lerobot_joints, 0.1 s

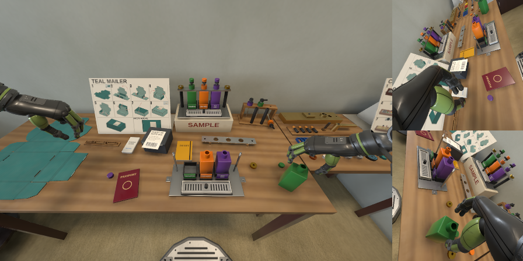R joints 85 99 -81 117 115 -63 -39, 349 -368 142, 1 0 -100, 61 79 0, 64, tips 15 7 125, 24 87 126, 7 86 126, -10 40 66, -21 40 59. L joints 97 84 -75 95 121 -86 -46, 398 398 238, 0 0 -100, -47 88 -1, 14, tips 15 -32 124, 23 -61 126, 7 -61 125, -10 -40 66, -21 -39 59. Torso joints 356. Base. Head 0 43. Camera 103 0 530, 73 0 -68, 0 -100 0
{"right_j1.pos": 85.0, "right_j2.pos": 98.5, "right_j3.pos": -81.0, "right_j4.pos": 117.1, "right_j5.pos": 114.7, "right_j6.pos": -62.7, "right_j7.pos": -38.8, "right_grip.pos": 67, "right_thumb_x.pos": 14.9, "right_thumb_y.pos": 6.8, "right_thumb_z.pos": 124.6, "right_index_x.pos": 23.9, "right_index_y.pos": 86.5, "right_index_z.pos": 125.6, "right_middle_x.pos": 6.7, "right_middle_y.pos": 85.9, "right_middle_z.pos": 125.5, "right_ring_x.pos": -9.8, "right_ring_y.pos": 40.1, "right_ring_z.pos": 66.1, "right_little_x.pos": -21.2, "right_little_y.pos": 39.6, "right_little_z.pos": 59.2, "left_j1.pos": 97.0, "left_j2.pos": 84.1, "left_j3.pos": -75.3, "left_j4.pos": 95.0, "left_j5.pos": 120.6, "left_j6.pos": -86.1, "left_j7.pos": -46.0, "left_grip.pos": 14, "left_thumb_x.pos": 14.8, "left_thumb_y.pos": -32.2, "left_thumb_z.pos": 124.2, "left_index_x.pos": 23.5, "left_index_y.pos": -61.4, "left_index_z.pos": 125.6, "left_middle_x.pos": 6.5, "left_middle_y.pos": -60.8, "left_middle_z.pos": 125.1, "left_ring_x.pos": -9.7, "left_ring_y.pos": -40.0, "left_ring_z.pos": 65.9, "left_little_x.pos": -21.3, "left_little_y.pos": -38.7, "left_little_z.pos": 59.3, "t1.pos": 355.5, "forward.pos": 0.0, "left.pos": 0.0, "turn_left.pos": 0.0, "pan.pos": 0.0, "tilt.pos": 42.9}

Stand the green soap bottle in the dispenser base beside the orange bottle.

{"right_j1.pos": 82.5, "right_j2.pos": 98.9, "right_j3.pos": -83.7, "right_j4.pos": 117.3, "right_j5.pos": 113.8, "right_j6.pos": -58.3, "right_j7.pos": -41.1, "right_grip.pos": 60, "right_thumb_x.pos": 14.9, "right_thumb_y.pos": 10.8, "right_thumb_z.pos": 124.6, "right_index_x.pos": 23.9, "right_index_y.pos": 82.5, "right_index_z.pos": 125.6, "right_middle_x.pos": 6.7, "right_middle_y.pos": 80.9, "right_middle_z.pos": 125.5, "right_ring_x.pos": -9.9, "right_ring_y.pos": 40.1, "right_ring_z.pos": 65.8, "right_little_x.pos": -20.8, "right_little_y.pos": 39.5, "right_little_z.pos": 59.1, "left_j1.pos": 97.0, "left_j2.pos": 84.1, "left_j3.pos": -75.2, "left_j4.pos": 95.0, "left_j5.pos": 120.6, "left_j6.pos": -86.1, "left_j7.pos": -46.0, "left_grip.pos": 14, "left_thumb_x.pos": 14.8, "left_thumb_y.pos": -32.4, "left_thumb_z.pos": 124.1, "left_index_x.pos": 23.3, "left_index_y.pos": -62.0, "left_index_z.pos": 125.3, "left_middle_x.pos": 6.5, "left_middle_y.pos": -61.3, "left_middle_z.pos": 124.4, "left_ring_x.pos": -9.7, "left_ring_y.pos": -40.0, "left_ring_z.pos": 66.0, "left_little_x.pos": -21.0, "left_little_y.pos": -38.6, "left_little_z.pos": 59.2, "t1.pos": 355.5, "forward.pos": 0.0, "left.pos": 0.0, "turn_left.pos": 0.0, "pan.pos": 0.1, "tilt.pos": 42.9}
